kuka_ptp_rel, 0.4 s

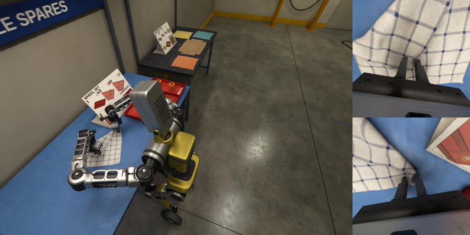R joints 102 23 -105 87 -79 80 23, 481 -83 14, 0 0 -100, 61 -79 0, 21. L joints 97 32 -99 87 -83 85 -25, 496 140 16, 0 0 -100, -98 -19 0, 20. Torso joints 312. Base. Camera -219 475 1005, 25 -63 -74, -93 -37 0

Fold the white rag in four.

R: PTP_REL {A1 -0.07, A2 -0.49, A3 0.05, A4 0.62, A5 -0.12, A6 -0.22, A7 1.16}
R: GRIP(6.3)
L: PTP_REL {A1 -0.25, A2 -0.54, A3 0.05, A4 -1.79, A5 -0.24, A6 -0.18, A7 -1.21}
L: GRIP(5.4)
